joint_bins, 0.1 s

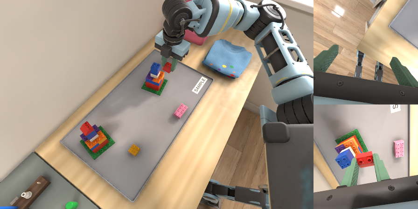R joints 147 75 -103 106 -81 99 -37, 459 -436 947, 0 0 -100, -92 38 0, 30. L joints 144 36 -84 114 -66 100 -99, 415 133 1024, 0 0 -100, 0 -100 0, 110. Torso joints 328. Base. Camera 415 27 1431, 9 -50 -86, -97 -24 4

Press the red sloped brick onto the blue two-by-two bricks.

125 121 130 113 127 127 108 47 128 128 128 128 128 128 128 255 128 128 128 128
